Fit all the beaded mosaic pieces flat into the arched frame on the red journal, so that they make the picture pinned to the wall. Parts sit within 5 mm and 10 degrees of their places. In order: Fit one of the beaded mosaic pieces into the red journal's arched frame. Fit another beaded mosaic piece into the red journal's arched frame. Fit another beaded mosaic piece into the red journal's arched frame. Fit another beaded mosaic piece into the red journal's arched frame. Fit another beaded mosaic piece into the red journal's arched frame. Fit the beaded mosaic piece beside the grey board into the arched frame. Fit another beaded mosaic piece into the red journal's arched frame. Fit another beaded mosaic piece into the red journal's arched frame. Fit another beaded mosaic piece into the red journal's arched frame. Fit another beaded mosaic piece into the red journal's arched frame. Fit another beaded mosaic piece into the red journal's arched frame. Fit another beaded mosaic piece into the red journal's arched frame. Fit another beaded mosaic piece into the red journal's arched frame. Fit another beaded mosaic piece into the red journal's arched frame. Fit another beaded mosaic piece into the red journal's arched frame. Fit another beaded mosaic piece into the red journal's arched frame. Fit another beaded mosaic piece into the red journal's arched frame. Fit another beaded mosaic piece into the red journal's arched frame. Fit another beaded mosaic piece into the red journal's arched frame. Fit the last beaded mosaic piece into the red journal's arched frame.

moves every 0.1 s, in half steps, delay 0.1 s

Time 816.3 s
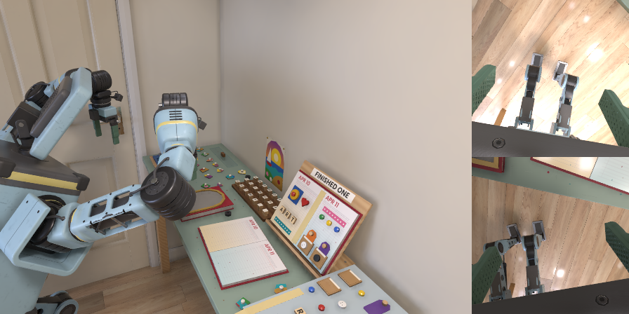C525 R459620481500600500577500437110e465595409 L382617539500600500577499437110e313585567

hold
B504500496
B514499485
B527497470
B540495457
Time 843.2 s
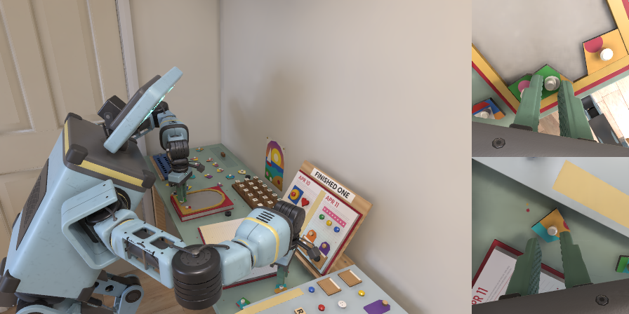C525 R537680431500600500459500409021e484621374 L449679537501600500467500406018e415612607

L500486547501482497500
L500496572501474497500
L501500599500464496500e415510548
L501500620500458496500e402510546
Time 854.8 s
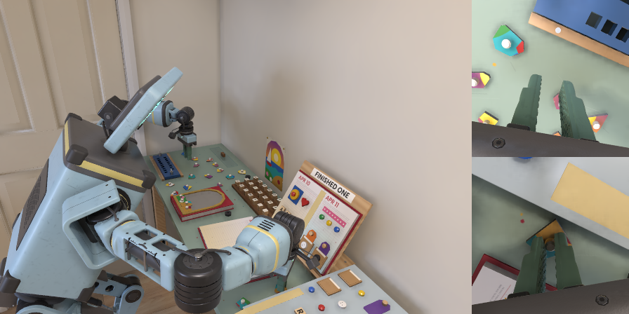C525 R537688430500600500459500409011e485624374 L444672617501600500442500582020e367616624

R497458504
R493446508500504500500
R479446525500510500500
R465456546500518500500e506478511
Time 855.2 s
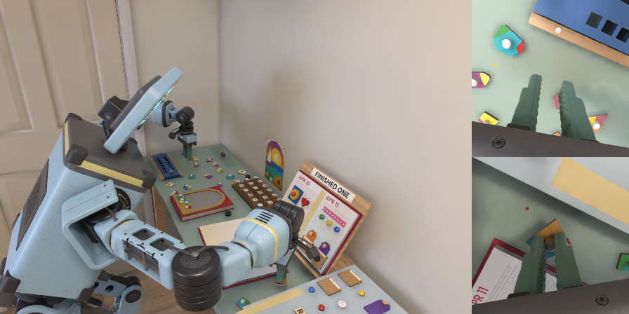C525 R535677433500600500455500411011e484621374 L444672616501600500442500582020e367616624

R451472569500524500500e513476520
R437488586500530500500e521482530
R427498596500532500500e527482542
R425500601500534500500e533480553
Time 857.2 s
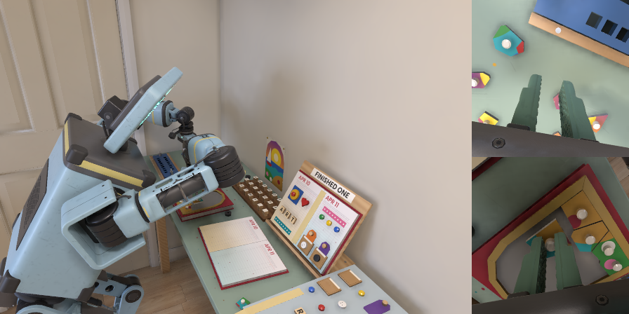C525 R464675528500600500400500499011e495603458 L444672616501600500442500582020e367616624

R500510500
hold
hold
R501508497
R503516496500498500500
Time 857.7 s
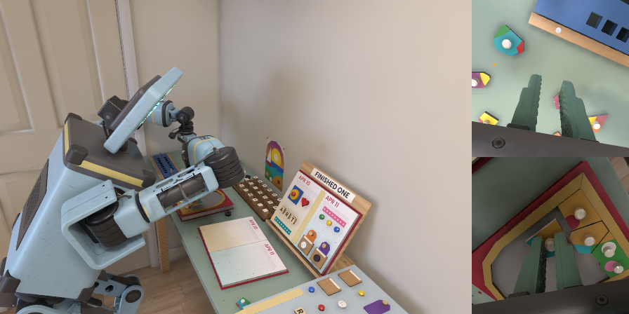C525 R463677528500600500400500500011e495604459 L444672616501600500442500582020e367616624

R501518497
R500516500
R500512500
R500510500
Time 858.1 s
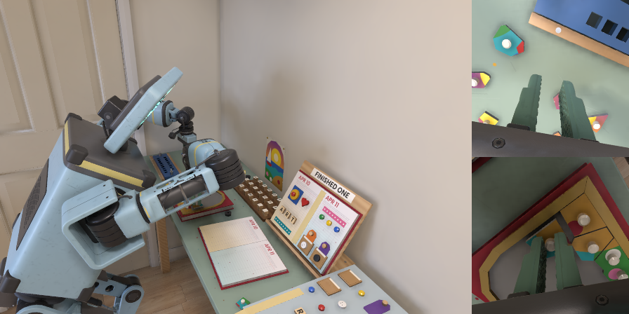C525 R464681528500600500400500499011e495606459 L444672616501600500442500582020e367616624

R497508495
R494506492
hold
hold
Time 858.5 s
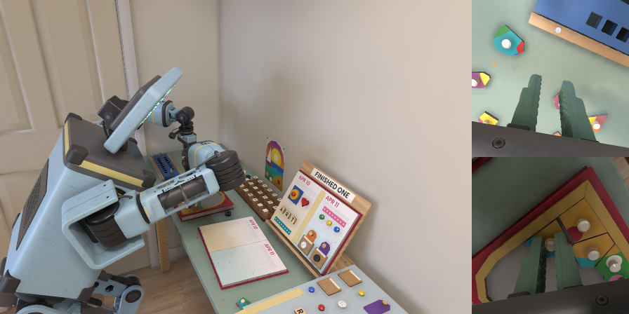C525 R463683527500600500400500499011e495606459 L444672616501600500442500582020e367616624

hold
R500500500500500500507
hold
hold
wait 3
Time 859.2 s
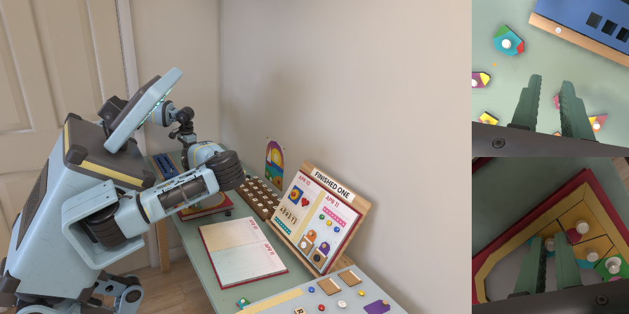C525 R463683527500600500400500499018e495606459 L444672616501600500442500582020e367616624

R500496500
R500486500
R503476496
R505466493
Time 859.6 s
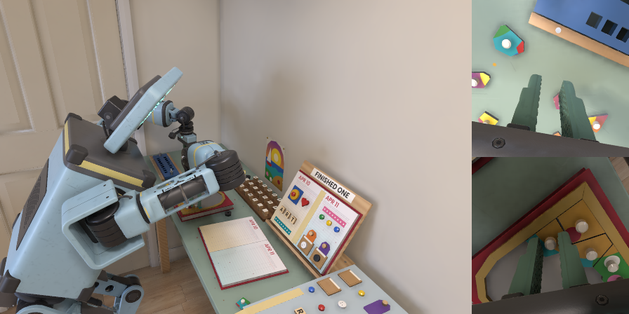C525 R463681527500600500400500499018e495606459 L444672616501600500442500582020e367616624

R509470479500502500503
R517486459e510486459
R527496436e516486432
R535498413500502500500
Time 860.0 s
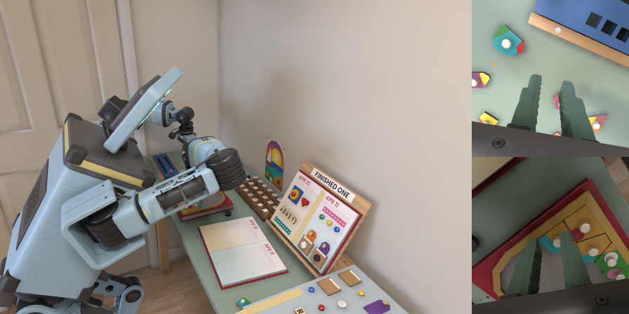C525 R465676522500600500400500500021e496602452 L444672617501600500442501582020e367616624

R543500398
R546500391498502501500
R545500390498504501500e503506374
R546500387e491508369
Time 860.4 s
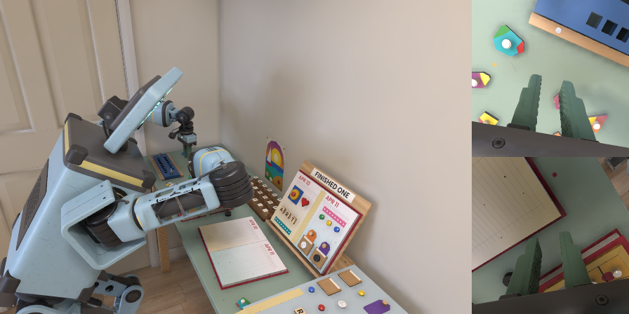C525 R474675500500600500400500501021e500603429 L444672616501600500442501582020e367616624

R546500387497502499500e482518373
R546500387497504499500e472524372
R546500387e460528374
R547500389500502500500e448534378
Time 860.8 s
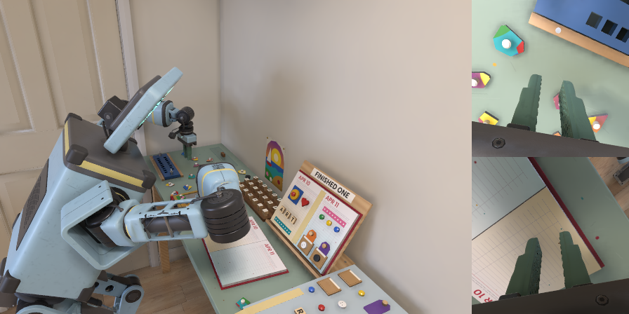C525 R484675475500600500400500504021e496606400 L444672616501600500442501582020e367616624

R547500389500504500500e441552382
R546500387497504499500e436560394
R548500386
R546500387497502499500
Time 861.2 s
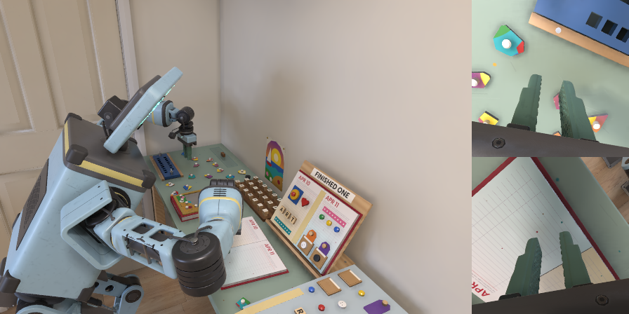C525 R495675451500600501400500506021e483617374 L444672616501600500442501582020e367616624

R544500392498504501500
R543500398
R537506412497502499500
R528518433
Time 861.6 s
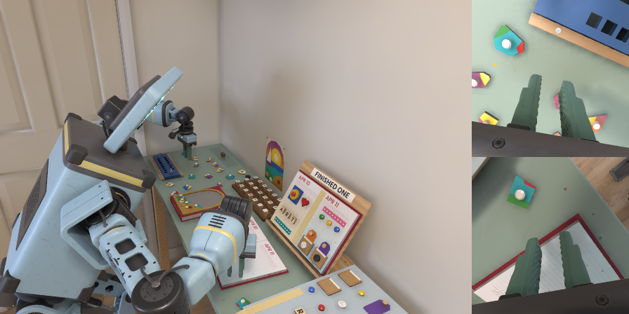C525 R504675427499600500400499507021e468627359 L444672616501600500442501582020e367616624

R520524457499502498500
R510522481
R503514494
R501506497
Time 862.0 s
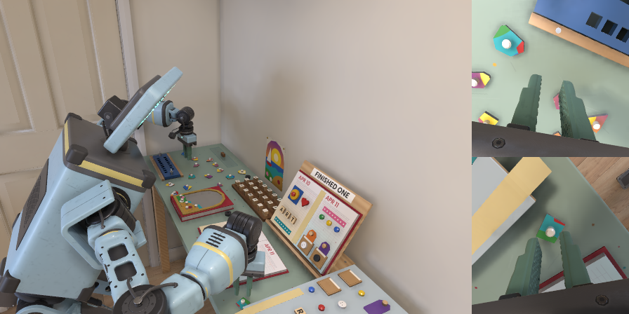C525 R509680417500600500400500509021e462630355 L444672616501600500442500582020e367616624

hold
hold
hold
R500508504
R499518507501500502500
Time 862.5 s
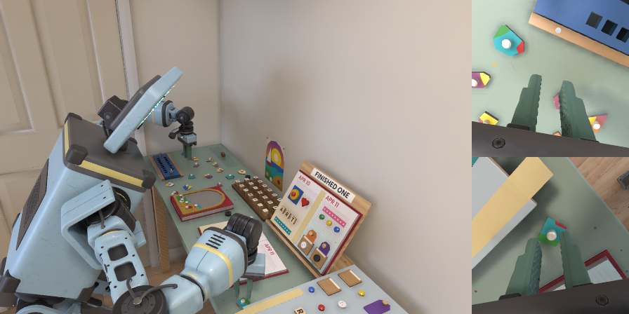C525 R509680416500600500400500509021e461630355 L444672616501600500442500582020e367616624

R501524506
R500526504
R499526503
R500522500
